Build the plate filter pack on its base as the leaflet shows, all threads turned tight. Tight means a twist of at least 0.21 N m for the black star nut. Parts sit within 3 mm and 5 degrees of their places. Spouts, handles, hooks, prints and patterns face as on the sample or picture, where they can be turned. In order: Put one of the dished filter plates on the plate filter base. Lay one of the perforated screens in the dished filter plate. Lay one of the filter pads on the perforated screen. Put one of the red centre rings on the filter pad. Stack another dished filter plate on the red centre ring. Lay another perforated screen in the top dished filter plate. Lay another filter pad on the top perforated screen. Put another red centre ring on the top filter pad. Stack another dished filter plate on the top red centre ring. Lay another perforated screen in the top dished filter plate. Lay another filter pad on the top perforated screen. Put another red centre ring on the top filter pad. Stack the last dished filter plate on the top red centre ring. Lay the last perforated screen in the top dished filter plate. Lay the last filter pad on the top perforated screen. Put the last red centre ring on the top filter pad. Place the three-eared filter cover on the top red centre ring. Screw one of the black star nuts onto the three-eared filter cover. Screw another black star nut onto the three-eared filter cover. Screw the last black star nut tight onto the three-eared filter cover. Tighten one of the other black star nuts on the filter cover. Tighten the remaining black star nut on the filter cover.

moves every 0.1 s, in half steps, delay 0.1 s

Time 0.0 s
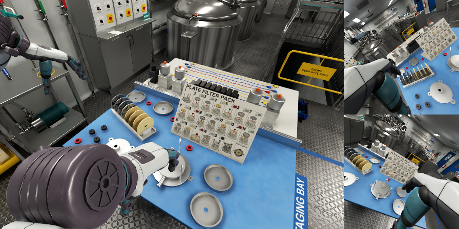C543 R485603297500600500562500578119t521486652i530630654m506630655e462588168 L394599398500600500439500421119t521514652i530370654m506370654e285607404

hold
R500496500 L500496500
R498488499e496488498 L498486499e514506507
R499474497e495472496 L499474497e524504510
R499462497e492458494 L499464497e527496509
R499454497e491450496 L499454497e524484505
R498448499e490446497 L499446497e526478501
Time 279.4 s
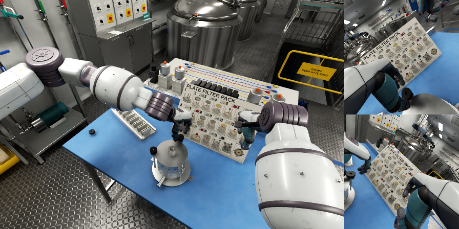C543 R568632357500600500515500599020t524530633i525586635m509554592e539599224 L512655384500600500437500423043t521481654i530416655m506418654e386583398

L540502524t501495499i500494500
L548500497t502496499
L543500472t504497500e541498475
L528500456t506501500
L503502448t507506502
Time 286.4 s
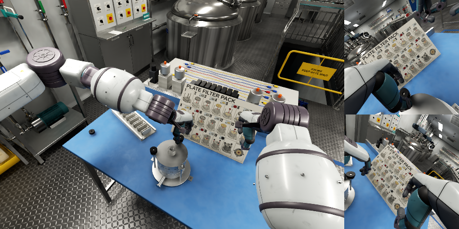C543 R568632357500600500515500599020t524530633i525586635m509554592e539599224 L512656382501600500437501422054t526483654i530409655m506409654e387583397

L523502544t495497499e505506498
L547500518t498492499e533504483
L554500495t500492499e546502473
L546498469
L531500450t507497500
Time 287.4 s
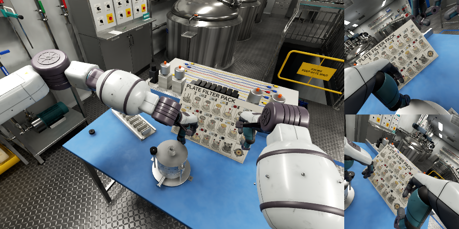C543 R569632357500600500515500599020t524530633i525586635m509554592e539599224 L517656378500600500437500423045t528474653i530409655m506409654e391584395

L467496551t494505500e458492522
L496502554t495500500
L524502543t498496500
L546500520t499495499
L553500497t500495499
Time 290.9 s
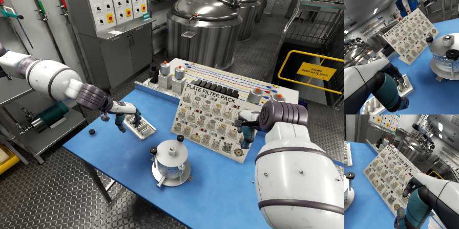C543 R568632358500600500515500599020t524530633i525586635m509554592e539599224 L447660396500600500423500436046t521475653i530409655m506409654e320584413

L381538536499510502500e360524477
L381532536499510502500e363520467
L379538535499510502500e364526459
L381536536499510502500e368524452
L381536536499510502500e370526444
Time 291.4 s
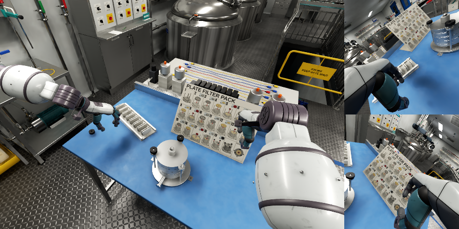C543 R568632357500600500515500599020t524530633i525586635m509554592e539598224 L416670405500600500418500443046t521475653i530409655m506409654e286590406

L385526535500508500500e379518437
L390520534500508500500
L413516524497506501500
L442508519499506502500
L473504509
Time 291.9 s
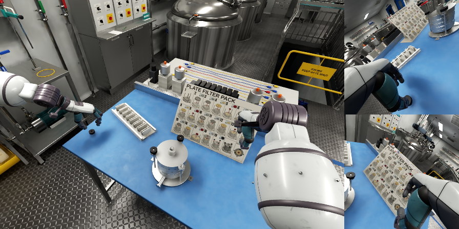C543 R568632357500600500515500599020t524530633i525586635m509554592e539600224 L390675412500600500414500449046t521475653i530409655m506409654e257596391

L492502503
hold
hold
L500500500
hold
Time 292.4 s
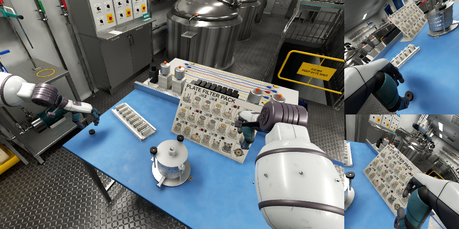C543 R569632357500600500515500599020t524530633i525586635m509554592e539600224 L388676413499600500414499450046t521475653i530409655m506409654e254596389

hold
L500520500498498499500
L500540500
L497558501
L499560502501500498500e510514507
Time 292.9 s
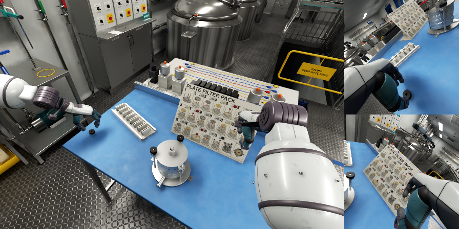C543 R568632357500600500515500599020t524530633i525586635m509554592e539600224 L388681413500600499414499449046t521475653i530409655m506409654e254598389

L500552500
L501536498
L499522497
hold
hold
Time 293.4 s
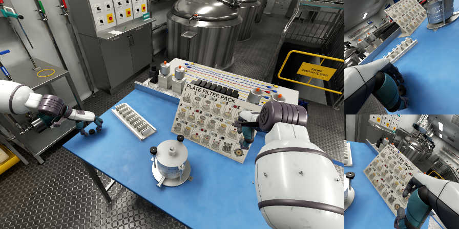C543 R568632357500600500515500599020t524530633i525586635m509554592e539599224 L388691413500600500414500449046t521475653i530409655m506409654e256601390

hold
Lt500498500i500502500m500501500
Lt500495500i500506500m500505500
Lt500495500
Lt500495500i500506500m500505500
Lt500496500i500506500m500505500
Lt500496500i500506500m500505500
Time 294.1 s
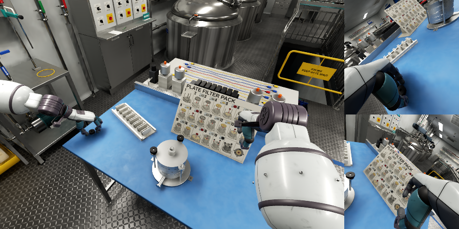C543 R568632357500600500515500599020t524530633i525586635m509554592e539599224 L388690413500600500414500449035t522470653i530415655m506414654e256601390

Lt500496500i500506500m500505500
Lt500495500i500506500m500505500
Lt500501500i500501500m500505500
Lm500505500
Lt500495499i499505499m500500499
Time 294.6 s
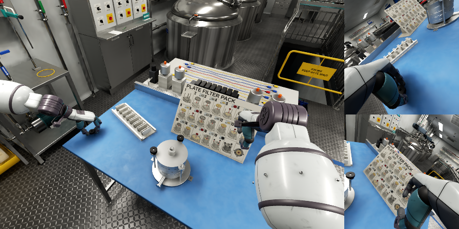C543 R568632357500600500515500599020t524530633i525586635m509554592e539599224 L388690413500600500414500449025t521467654i530421655m506421655e256601390

Lt501488497i499508498m500500499
L500498500
L505484498t501488498i500508498m500502500
L514466494i500509497m500503499
L539446479
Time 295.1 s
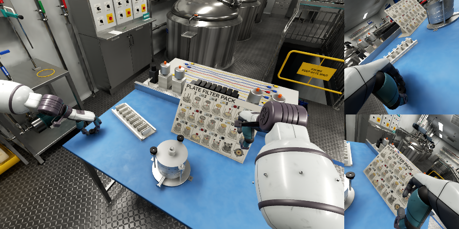C543 R568632357500600500515500599020t524530633i525586635m509554592e539599224 L388690413500600500414500449024t522466653i530422655m506421654e256600390

L565434463t501488497e551474533
L584430450t501487497e571468546
L593434445t501486496i499509497e585466550
L596438444t501485496i499511497m500504499e598466550
L598440445e608462548
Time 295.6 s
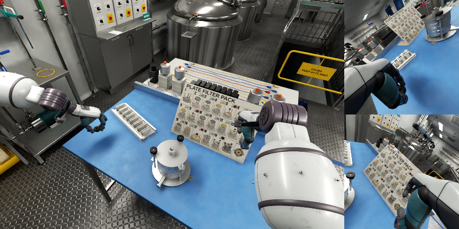C543 R568632357500600500515500599020t524530633i525586635m509554592e539599224 L404674404500600500414500449023t521465653i530422655m506422654e268594398

L599444443e614462544
L599448441e617464539
L601446442e622460532
L602448441e626462525
L602454441e626462519
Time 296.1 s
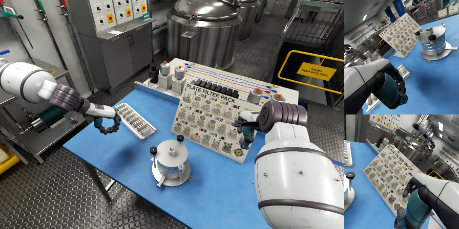C543 R568632357500600500515500599020t524530633i525586635m509554592e539599224 L429660390500600500414500449023t521465653i530422655m505422654e296585409

L602456441e628464511
L604458441e627464504
L603462439e631472497
L605460440e630472489
L606462438e629472482
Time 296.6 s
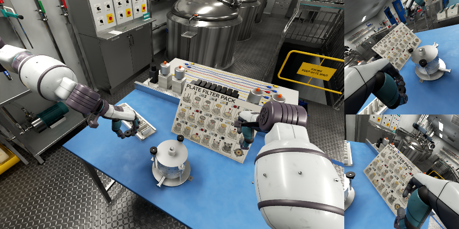C543 R568632357500600500515500599020t524530633i525586635m509554592e539600224 L455650375500600499414500449023t521465653i530422655m505422654e329576412

L606472438e627478477
L607474439e622484473
L609478440e621484465
L607486439e619490460
L608494437e617494455
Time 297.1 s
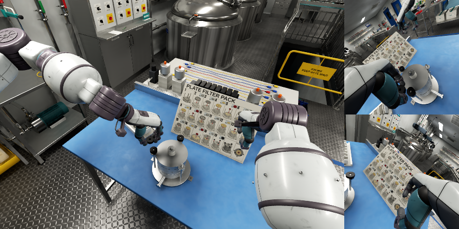C543 R568632357500600500515500599020t524530633i525586635m509554592e539599224 L482642360500600499414499449023t521465653i530422655m505422654e360570406

L607506436e614508453
L601516442e606514451
L589528450e590522457
L560530467
L533526483
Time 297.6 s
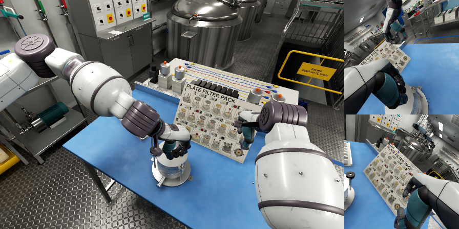C543 R569632357500600500515500599020t524530633i525586635m509554592e539600224 L508644345499600499414499449023t521465653i530422655m505422654e388572394

L511524496
L502518501
hold
hold
L500500500t500486496m501504498
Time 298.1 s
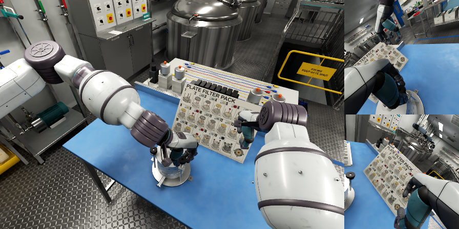C543 R568632358500600500515500599020t524530633i525586635m509554592e539599224 L512649342500600500414500449023t521465653i530422655m505422654e393575392

hold
hold
hold
L500502500
L499506497
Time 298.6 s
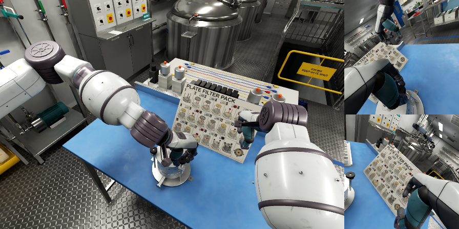C543 R568632357500600500515500599020t524530633i525586635m509554592e539599224 L512649342500600500414500449023t521465653i530422655m506422654e393575392

L500510496
L500512496
L501512498
L500512500
L499510502
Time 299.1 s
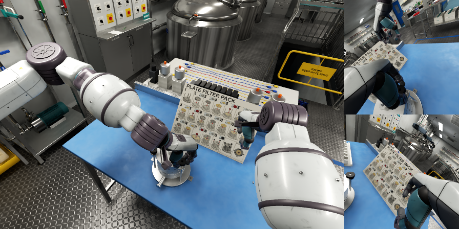C543 R568632357500600500515500599020t524530633i525586635m509554592e539599224 L512651342500600500414500449023t521465653i530422655m506422654e393577392

L500512500
L500512500e503500499
L500514500
L500510500
L500512500
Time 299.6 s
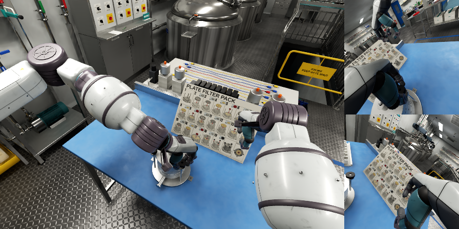C543 R568632357500600500515500599020t524530633i525586635m509554592e539599224 L512654342500600500414500449023t521465653i530422655m506422654e394577392

L500508500
L500500500
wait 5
Lt502486497
L501500503t501493499i500505499m500502500
L503500504t500501500i500499500m500499500
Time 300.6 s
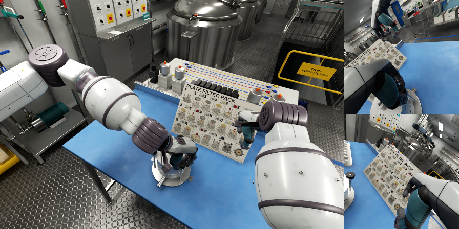C543 R568632357500600500515500599020t524530633i525586635m509554592e539599224 L512655342501600500414500449023t521466653i530422655m506422654e394578392

L505502507
L508502511i500499500
L514502513t500499500i500499500m500498500
L514502518t499499499i500498500m500498500
L509502531t499499499i500494500m500494500
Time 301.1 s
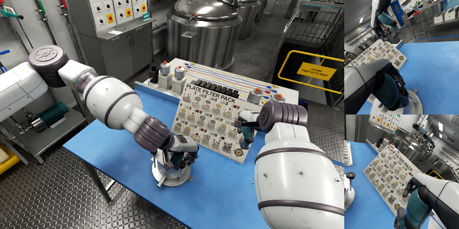C543 R568632357500600500515500599020t524530633i525586635m509554592e539599224 L514655343500600499414500449033t521474654i530421655m506420654e394579392

L508502544t499500499i500489500m500491501
L518502546t499499499i500489500m500491501e493502505
L533502534t500496498e509506495
L544500506t502494499m500497500e527522486
L544500482t503493499e534546485
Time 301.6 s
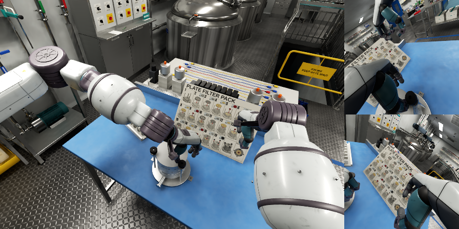C543 R568632358500600500515500599020t524530633i525586635m509554592e539599224 L518656352500600499414500449051t517481653i530409655m506410655e393580393

L533498460t507493500e534554485
L515502447t510496501e531558486
L490502446t513503502i500501500e512556497
L469504458t511511503e493554510
L454506489t505515503e477538520
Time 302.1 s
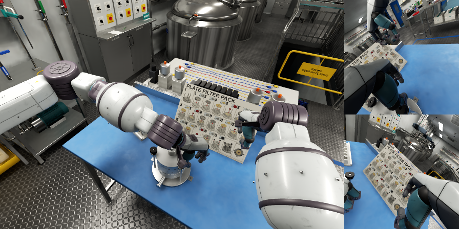C543 R569632357500600500515500599020t524530633i525586635m509554592e539599224 L522655343500600499414500450035t525465651i530409655m506409655e400592391

L454502518t500514502
L470500539t498509501
L491500547t495504500
L516500541t494500500
L533500527t494495499
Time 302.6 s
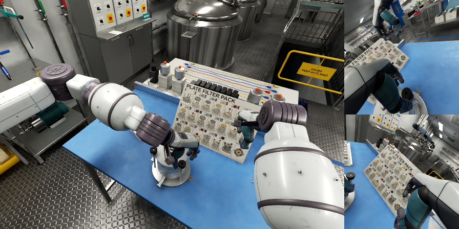C543 R568632358500600500515500599020t524530633i525586635m509554592e539599224 L515656349501600500414500449056t526485654i530409655m506409655e393597396

L543500503t496492499
L544500483t501489499e540494473
L534500461t506487500
L519500447t513488501
L495502442t515492501
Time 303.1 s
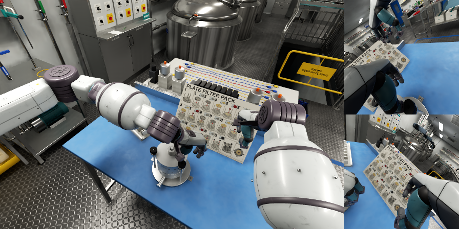C543 R568632358500600500515500599020t524530633i525586635m509554592e539599224 L522655350500600500414500450044t506474651i530409655m506409655e397597393

L473504449
L456506476t514516504
L452508508t509524505e466498524
L463504540t502523504
L486502551t498516502
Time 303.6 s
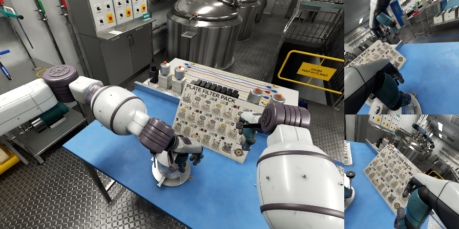C543 R569632356500600500515500599020t524530633i525586635m509554592e539599224 L516656343500600500414500449044t533473653i530409655m506409655e396597393

L513502546t494509500
L534502530t492501500
L544500506t495494500
L545500484t496486500e540496473
L534500463t502481500
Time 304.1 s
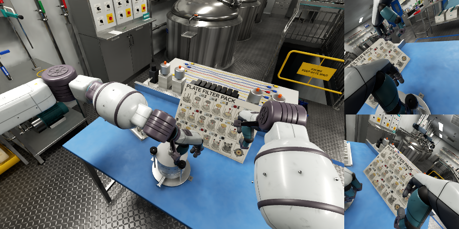C543 R568632358500600500515500599020t524530633i525586635m509554592e539599224 L519656351500600500414500449067t516497653i530409655m506409655e394598395

L522500451t510475500
L500500449t518473500
L486498455t525472501
L475498474t530472501
L474500499t529471499e483494512
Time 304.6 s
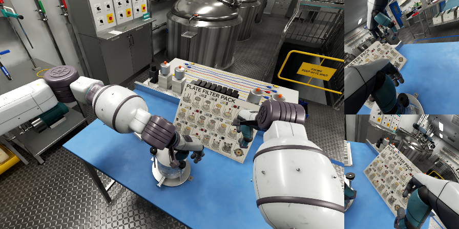C543 R568632358500600500515500599020t524530633i525586635m509554592e539599224 L518656344501600499413500451057t511487652i530409655m506409655e397598393

L484502532t517474496e477492515
L496502549t506483496
L515500552t502488497
L532500544t494487498
L545500526t488484499
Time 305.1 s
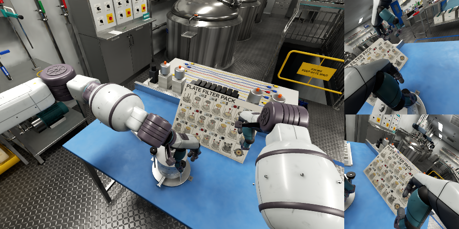C543 R568632356500600500515500599020t524530633i525586635m509554592e539599224 L516656347500600499414500450050t548479652i530409655m506409655e393598395

L548502507t483479499
L532504489t479482499e527494480
L510504465t481498500
L486498460t488509502
L467498466t489513502
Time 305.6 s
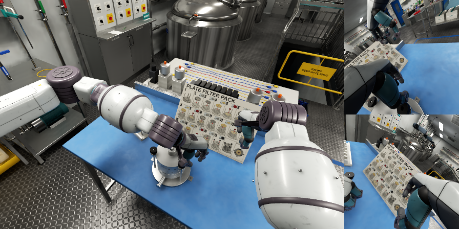C543 R569632358500600500515500599020t524530633i525586635m509554592e539599225 L523656346500600499414500449030t526459651i530409655m506409655e399597391

L458502491t491519503
L454504513t489522502
L454502518t489518501
L460502509t489510500e473494518
L477502498t498501500
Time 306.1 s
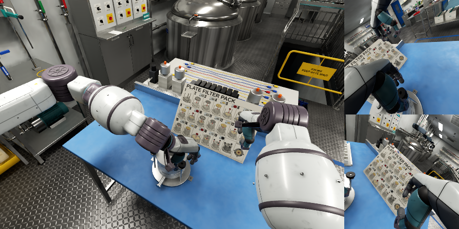C543 R568632357500600500515500599020t524530633i525586635m509554592e539599224 L513656343501600500414500449052t517481653i530409655m506409655e394598394

L493500492t504494500
Lt506492500
hold
hold
L513500506t501499500
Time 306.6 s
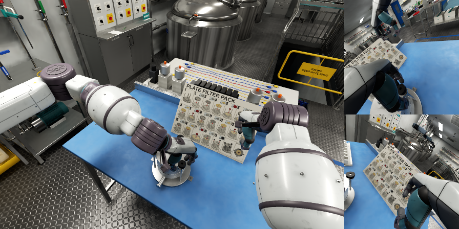C543 R569632357500600500515500599020t524530633i525586635m509554592e539599224 L512656342500600500414500449047t520476653i530409655m506409655e393597396

L526498510
L524500523
L514500536
L516500541t501496500
L530500535t500491499e507498495
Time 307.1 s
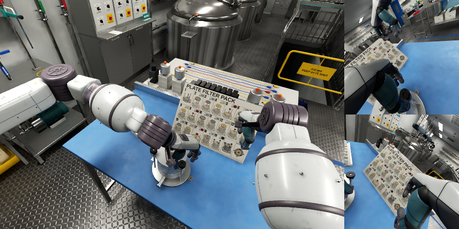C543 R568632357500600500515500599020t524530633i525586635m509554592e539599224 L515656347500600500414500449054t521484654i530409655m506409655e394598395

L544502510t501487499e527496482
L547502485t505484499
L535502459t510484499
L518500444t515488500
L489502444t514499501
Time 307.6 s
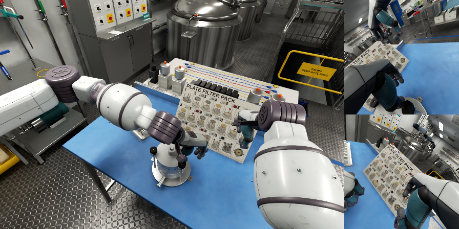C543 R568632358500600500515500599020t524530633i525586635m509554592e539599224 L523656348500600499414500450034t514463650i530409655m506409655e398598392

L468504460t510508502
L456502494t503509502e476494517
L457500519t498508502
L473500538t495506501
L491502547t491504500
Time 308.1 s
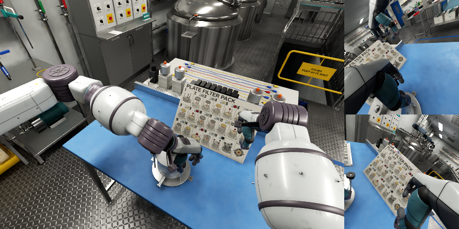C543 R568632357500600500515500599020t524530633i525586635m509554592e539599224 L516656343501600500414501449045t529474654i530409655m506409655e396597393

L514502545t490499499
L532502535t491493499
L546500511t496489499e527498482
L546500487t502487499e537494474
L534500461t508487500
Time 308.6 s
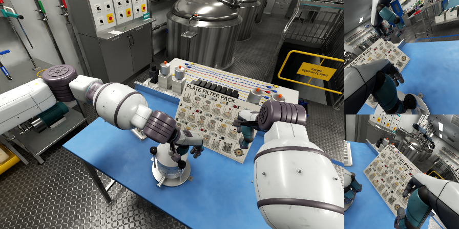C543 R568632358500600500515500599020t524530633i525586635m509554592e539599224 L520656351500600500414500449052t509481652i530409655m506409655e395598394

L517500446t511490500
L491502445t512499501
L469504458t511509503
L455506487t509515504
L454504518t504516503e469496523
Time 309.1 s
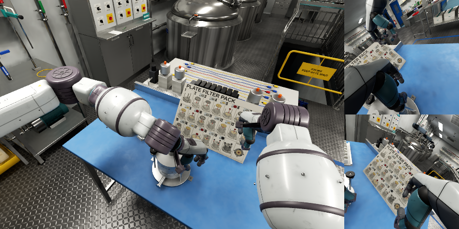C543 R569632357500600500515500599020t524530633i525586635m509554592e539599224 L520656341500600500414500449034t524464652i530409655m506409655e400597391

L467502542t502512501
L484500552t497509500
L511500550t495504500
L536500535t494498500
L553500510t494492500
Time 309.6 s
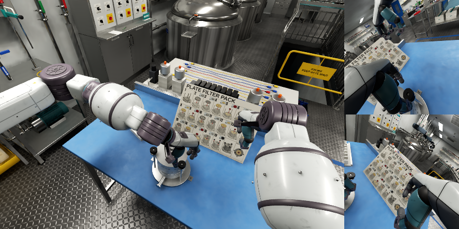C543 R568632357500600500515500599020t524530633i525586635m509554592e539599224 L515656350500600499414500449058t525488654i530409655m506409655e392598396

L555502482t498486499e547494467
L542502454t505483500e544496468
L522500437t513485500e538496472
L490504433t518492501e520500485
L464504445t518505502
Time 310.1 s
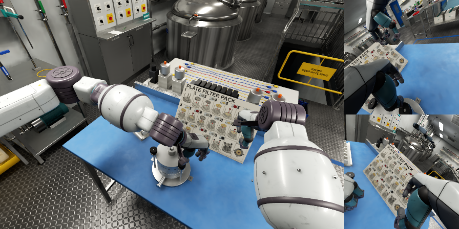C543 R568632358500600500515500599020t524530633i525586635m509554592e539599224 L524656345500600499413500450032t514462650i530409655m506409655e399597391

L445504485t510510502
L447498523t501507501
L466502548t496506501
L491502556t494504501e471498519
L520502550t493500500
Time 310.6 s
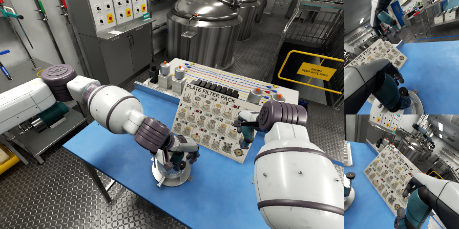C543 R568632358500600500515500599020t524530633i525586635m509554592e539599224 L513656346501600500414501449048t526478654i530409655m506409655e394598395

L542500533
L553500506t499494499
L554500480t502493500
L539500452t507492500e544494468
L520502436t512492501
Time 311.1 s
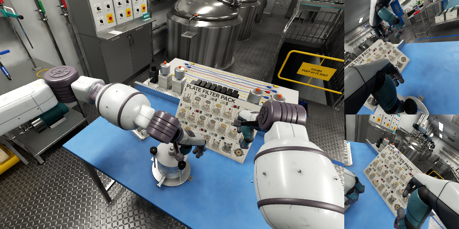C543 R568632358500600500515500599020t524530633i525586635m509554592e539599224 L522656351500600500414500449046t509476652i530409655m506409655e396598393

L490502433t513499501
L464506449t513509503
L446504487t509513502
L447500519t503507501
L458500518t497504500e470494521
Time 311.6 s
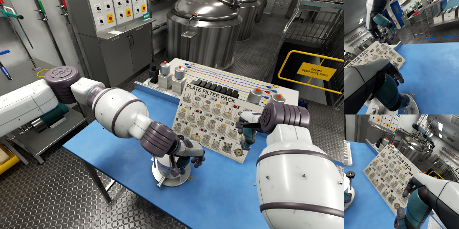C543 R569632356500600500515500599020t524530633i525586635m509554592e539599224 L517657340501600500414501449043t526473653i530409655m506409655e398598392

L472500502
L486500491
hold
Lt499500500
hold
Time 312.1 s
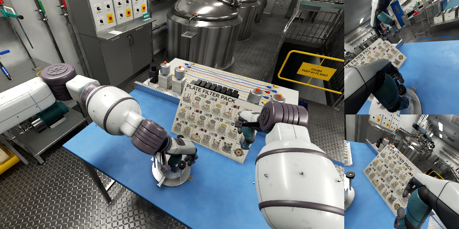C543 R569632357500600500515500599020t524530633i525586635m509554592e539599224 L512656341501600500414500449046t522475653i530409655m506409655e393597395

hold
hold
L498500504t500498500i500503500m500502500
L496500509t500495500i500507500m500506500
L496500509t500491500i500509500m500509500
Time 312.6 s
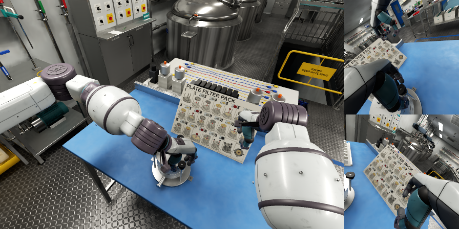C543 R569632357500600500515500599020t524530633i525586635m509554592e539599224 L511656342500600500414500449044t522474653i530411655m506410655e393597395

Lt500489500i500511500m500510500
Lt500489500i500507500m500511500
L500500500t500495500i500501499m500506500
L500500500500508500500t500500499i500506499m500500499
L500500500500516500500t501491497i500512497m500501499
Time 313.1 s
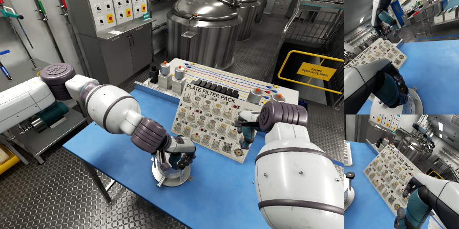C543 R568632357500600500515500599020t524530633i525586635m509554592e539599224 L511656343500600500414500449024t521465654i530417655m506423655e392597396

L499500502500528500500t502481494i500519495m500504498
L500500500500536500500t502474492i499522493m500507497
L498500499500540500500e475502515
L498500499500540500500t501474492i499523493m500504499
L500500500500540500500i500524492
